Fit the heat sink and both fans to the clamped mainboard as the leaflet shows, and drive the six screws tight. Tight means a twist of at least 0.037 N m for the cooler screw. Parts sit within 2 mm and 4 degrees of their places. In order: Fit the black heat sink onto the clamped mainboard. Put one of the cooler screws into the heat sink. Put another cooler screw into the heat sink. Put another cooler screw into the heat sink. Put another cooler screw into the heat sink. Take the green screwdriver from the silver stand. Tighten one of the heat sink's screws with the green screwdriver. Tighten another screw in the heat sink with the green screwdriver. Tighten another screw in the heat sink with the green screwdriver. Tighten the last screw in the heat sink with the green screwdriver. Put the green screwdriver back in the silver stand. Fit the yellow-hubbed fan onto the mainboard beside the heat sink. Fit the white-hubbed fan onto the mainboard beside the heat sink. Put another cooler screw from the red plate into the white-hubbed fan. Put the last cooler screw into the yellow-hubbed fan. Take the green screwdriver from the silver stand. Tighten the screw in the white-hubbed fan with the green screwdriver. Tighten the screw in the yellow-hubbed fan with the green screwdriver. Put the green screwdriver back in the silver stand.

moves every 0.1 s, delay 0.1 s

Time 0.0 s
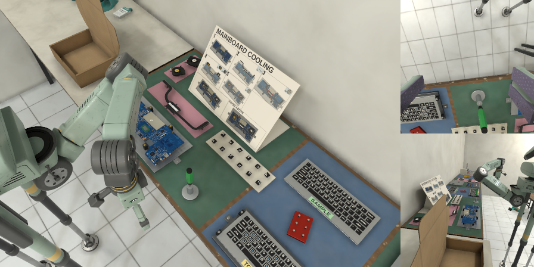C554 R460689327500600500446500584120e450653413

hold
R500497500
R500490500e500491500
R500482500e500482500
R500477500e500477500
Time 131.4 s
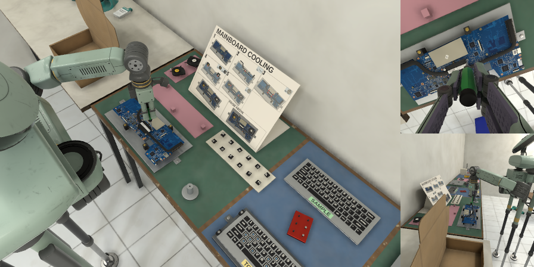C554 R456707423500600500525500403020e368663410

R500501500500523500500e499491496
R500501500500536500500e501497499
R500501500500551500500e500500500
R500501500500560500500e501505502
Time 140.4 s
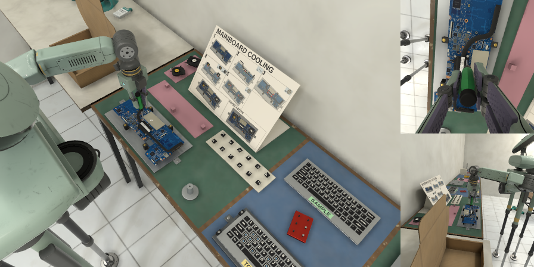C554 R447705434500600500548500588020e363652400

R498501503500471501500e500491495
hold
R500500499500498500500
R500500500
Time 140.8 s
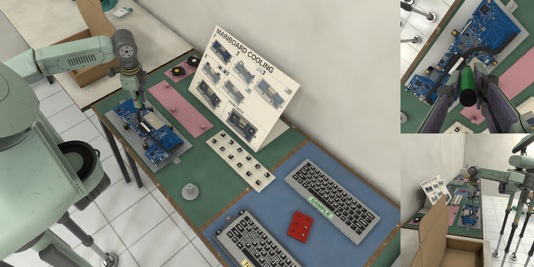C554 R446706435500600500515500599020e363650399

hold
hold
R500502500
R500503500500504500500
R500503500500525500500
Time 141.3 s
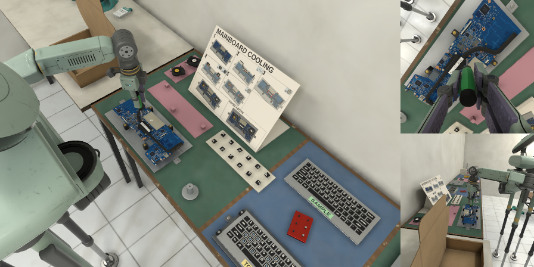C554 R446706435500600500516500599020e363650399

R500502499500548500500
R500501499500561500500
R500501500500562500500
R500501500500563500500e500521509
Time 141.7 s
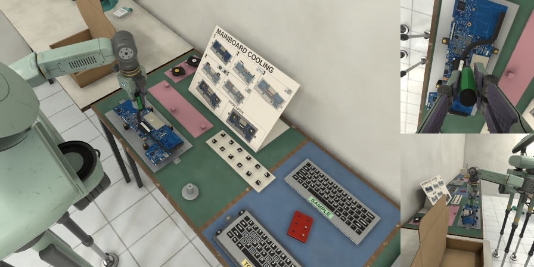C554 R446707435500600500572500569020e362659403

R500501500500564500500e499511504
R500501500500563500500e499501500
R500501500500564500500e499499499
R500501500500562500500e499501500
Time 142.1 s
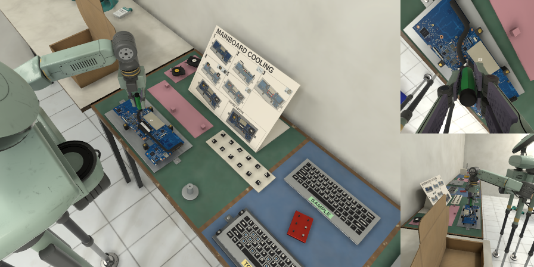C554 R446707435500600500599500487020e362662404

R500501500500564500500e499502500
R500501500500564500500e500501500
R500501500500564500500e500501500
R500501500500563500500e499497498
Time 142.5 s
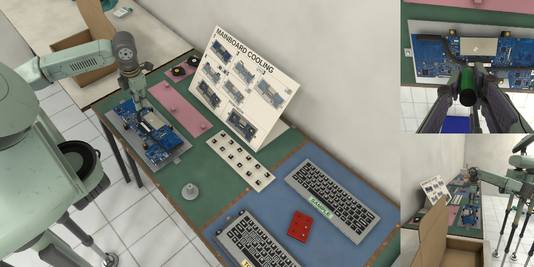C554 R446707435500600500552500414020e362662404

R500501500500563500500e500501500
R499501500500563500500e500499499
R500501500500564500500e500503501
R500501500500563500500e500499500
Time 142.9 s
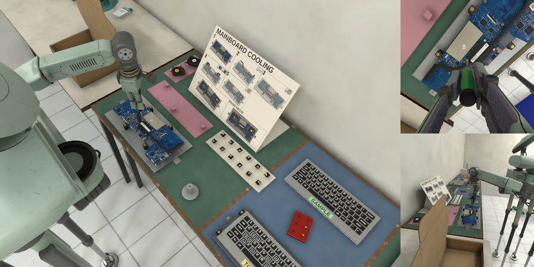C554 R446707435500600500466500406020e362662404

R500501500500563500500e502502502
R500501501500562500500e500499500
R500501501500563500500e500503501
R500501501500564500500e500500500
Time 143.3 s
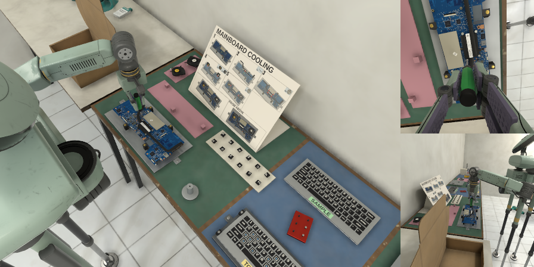C554 R446707435500600500405500468020e362662404

R500501500501559500500e500501500
R500499500501536500500
R500496500500508500500
R500496500500474500500
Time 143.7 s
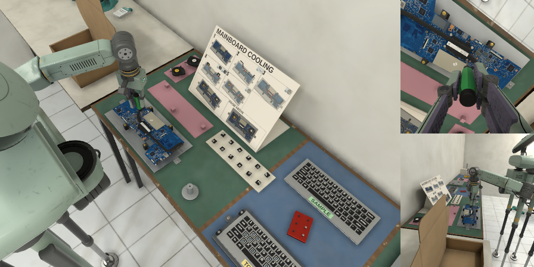C554 R446707435500600500405500531020e362662404

R500498500500452500500
R500500500500441500500e500482492
R500500500500439500500
R500500500500438500500
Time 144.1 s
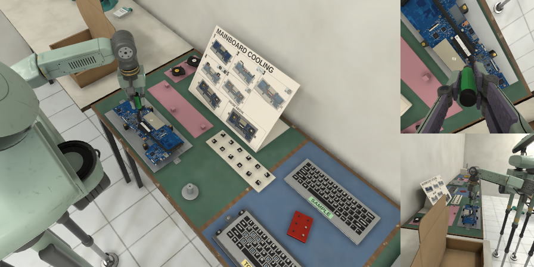C554 R446706435500600500406500466020e362655401

R500499499500439500500e500491495
R500499499500439499500e499501499
R500500500500438499500e500503501
R500500500500438500500e500503502
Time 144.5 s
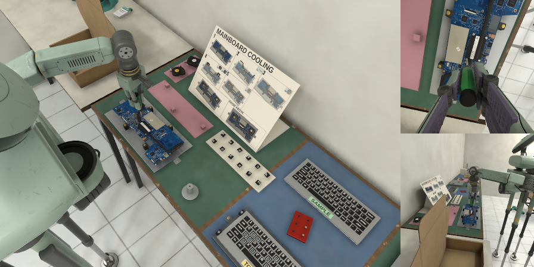C554 R446706435500600500464500407020e362652400

R501500500500438500500e501498500
R501500500500438500500e501501501
R500500500500438500500e501499500
R500500500500440500500e500502501
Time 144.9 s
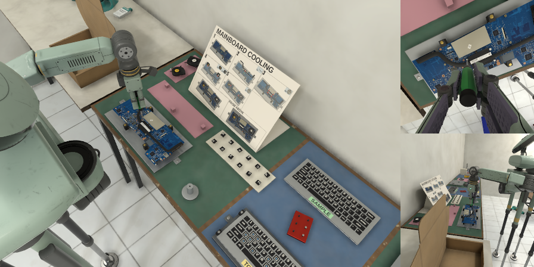C554 R446706435500600500548500412020e363653400

R500500500500439500500e501502502
R500500501500438500500e501499500
R500500501500438500500e500502501
R500500500500439500500e501496499
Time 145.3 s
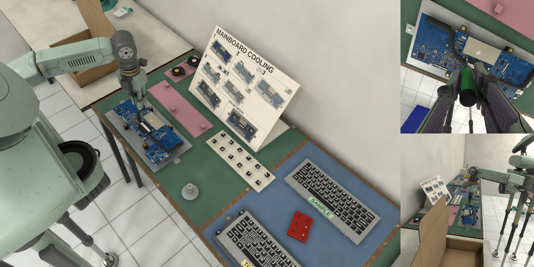C554 R446706435500600500598500479020e363653400

R500500500500439500500e500500500
R500500500500439500500e500496498
R500500500500438500500e500500500
R500499500500438500500e500501501
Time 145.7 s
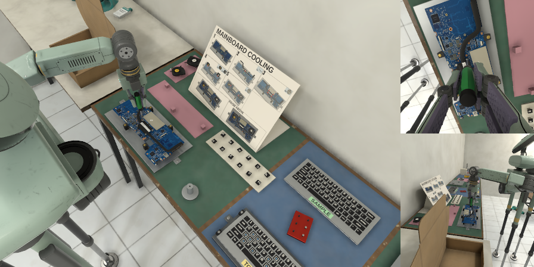C554 R446706435500600500580500560020e363652400

R500500500500442500500
R500500500500463500500
R500500500500485500500
R500500500
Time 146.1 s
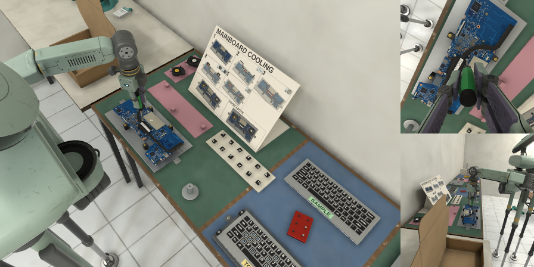C554 R446706435500600500526500596020e363649399

hold
R500500500500500500500
R500502500
R500504500500504500500
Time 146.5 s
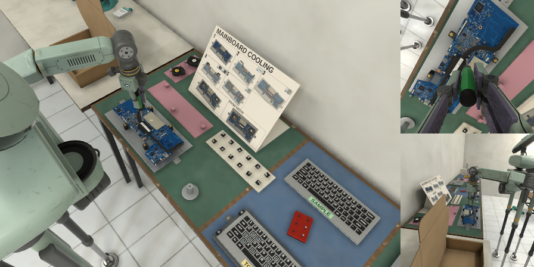C554 R446706435500600500526500597020e363649399

R500504500500524500500
R500502500500546500500e498524511
R500501500500559500500
R500501500500562500500
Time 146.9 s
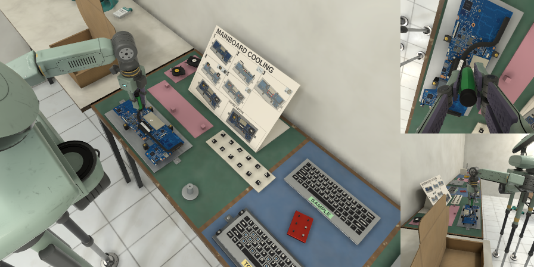C554 R446707435500600500563500578020e362657402

R500501500500563500500e500520508
R500501500500563500500e500508503
R500501500500561500500e499502500
R500501500500562500500e499501500
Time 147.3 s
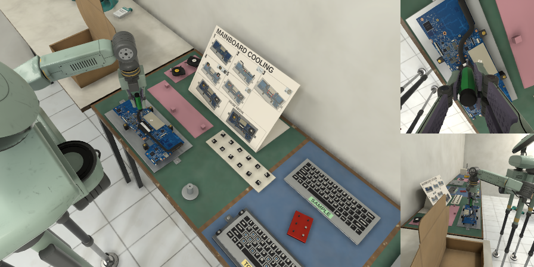C554 R446707435500600500600500501020e362661404

R500501500500562500500e500501500
R500501500500561500500e500500500
R499501500500562500500e499500499
R499501500500562500500e500501500
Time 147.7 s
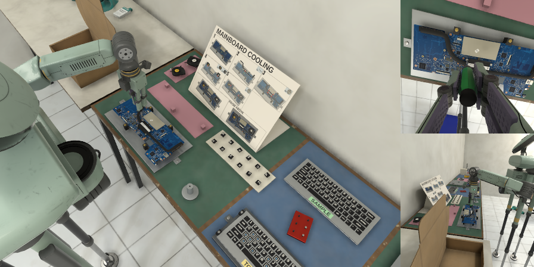C554 R446707435500600500565500424020e362662404

R499501500500562500500e500501500
R500501500500563500500e501501501
R500501500500561501500e501500501
R500501500500561501500e501500501
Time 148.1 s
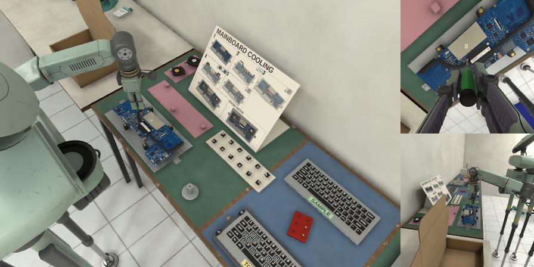C554 R446707435500600500484500401020e362662404

R500501501500562500500e500500500
R500501501500562500500e500500500
R500501501500561500500e500500500
R500501500500562500500e500500500
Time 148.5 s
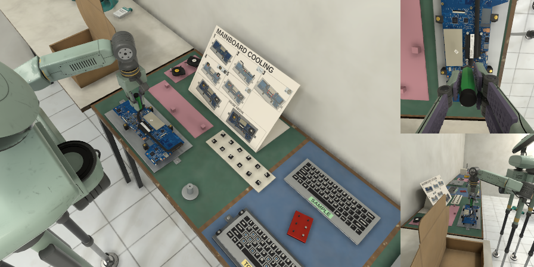C554 R446707435500600500414500449020e362662404

R500501500500562500500e500500500
R500500500501557500500e500498499
R500498500500535500500
R500496500500506500500
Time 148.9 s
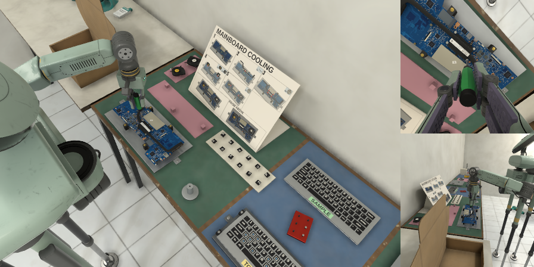C554 R446707435500600500404500528020e362662404

R500496500500475500500
R500498500500453500500
R500500500500442500500e500481492
R500500500500439500500
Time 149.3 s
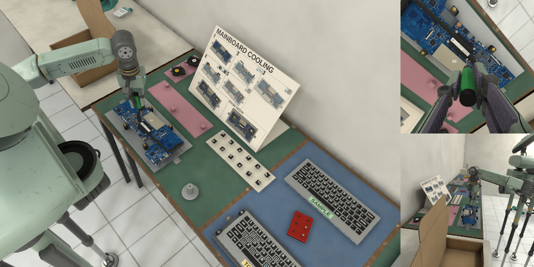C554 R446706435500600500401500487020e362656402

R500500500500439500500e500489495
R500500500500438500500e500493496
R500500500500438500500e499502500
R500500500500439500500e500501500
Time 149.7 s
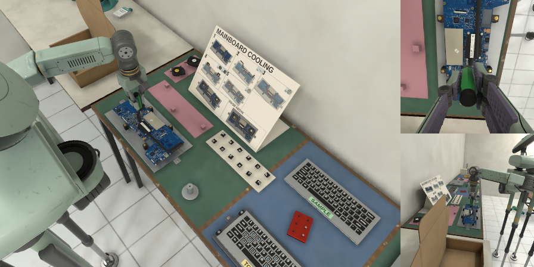C554 R446706435500600500445500416020e363652400

R500500499500439500500e500502501
R500500499500439500500e500497498
R500500500500438500500e500498499
R500500500500439500500e500501501
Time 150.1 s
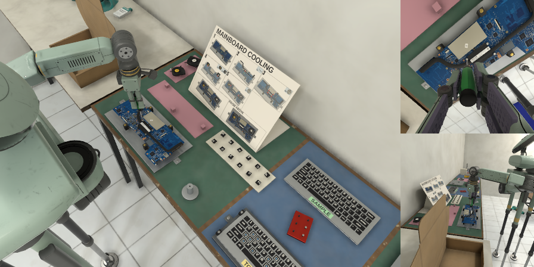C554 R446706435500600500528500404020e363652400

R501500500500438500500e500499500
R501500500500438500500e500502501
R500500500500438500500e501499500
R500499501500439500500e500502501
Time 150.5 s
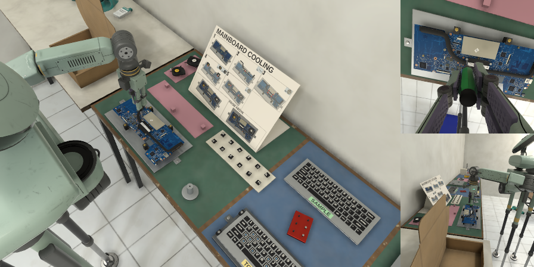C554 R446706435500600500591500459020e363652400

R500500500500439500500e501501501
R500500500500439500500e500501500
R500500500500439500500e501496499
R500500500500439500500e500502501
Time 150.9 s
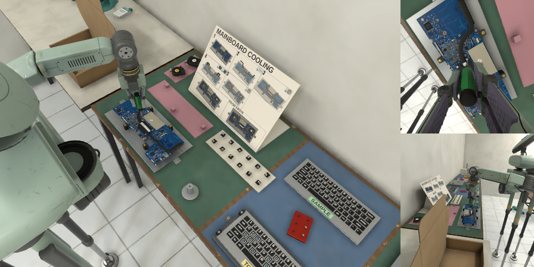C554 R446706435500600500591500542020e363652400

R500500500500439500500e501498500
R500500501500443500500
R500499501500463500500
R500500500500485500500
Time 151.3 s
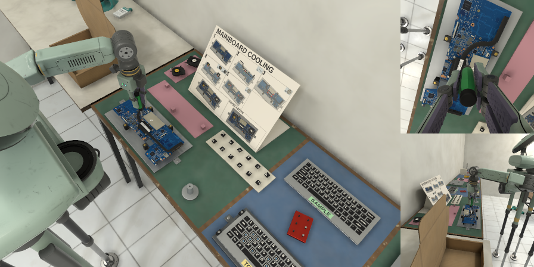C554 R446706435500600500532500595020e363649399

hold
hold
R499502500500500500500
R499504500500504500500
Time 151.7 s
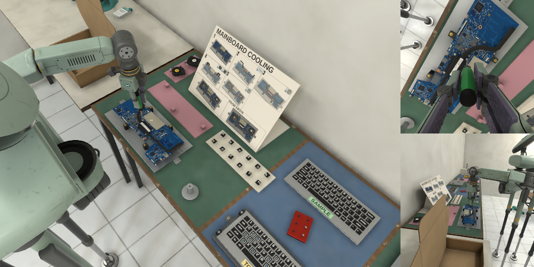C554 R446706435500600500526500597020e363648398

R500503500500524500500
R500502500500546500500
R500501500500560500500e498530513
R500501500500561500500
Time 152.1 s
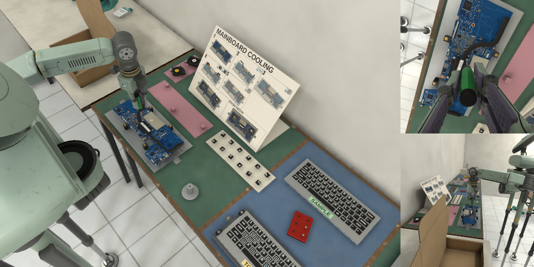C554 R446707435500600500564500577020e362656402

R500501500500562500500
R500501500500562500500e500510504
R500501500500562500500
R500501499500562500500e500498499
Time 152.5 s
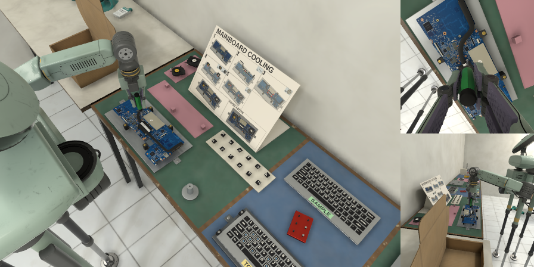C554 R446707435500600500600500501020e362662404

R500501499500561500500
R500501499500561500500e500496498
R500501500500563500500e502503502
R500501500499563500500e500496499
